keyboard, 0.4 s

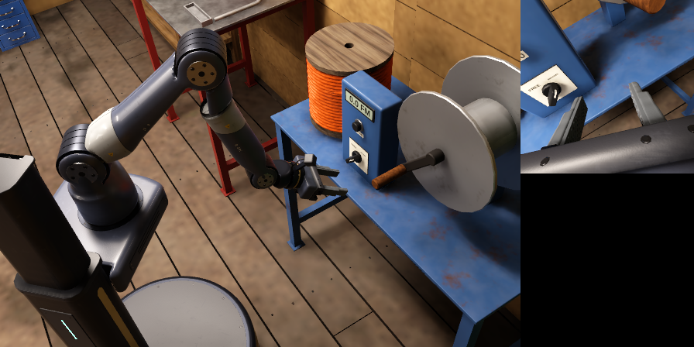R 81 1009 927, 83 51 21, 21 6 -98, 56. Camera 1865, -9 71 69, 99 12 0

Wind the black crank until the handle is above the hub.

> d20 r35 s52 k19 q3 j8
